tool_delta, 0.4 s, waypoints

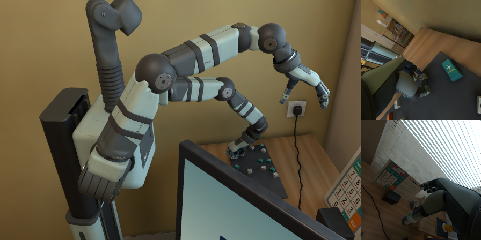R 291 501 801, 0 100 0, 99 0 -16, 81, tips 13 -10 103, 18 89 104, 3 90 105, -11 90 102. L 187 1057 1239, 1 100 1, 100 -1 7, 6, tips 15 -25 90, 15 -51 91, 5 -37 59, -9 -34 53. Base. Camera 1065, -3 56 83, 100 6 0

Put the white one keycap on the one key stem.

R500500500 L497491472500500510494t501493498i501507497m500500496r500500497
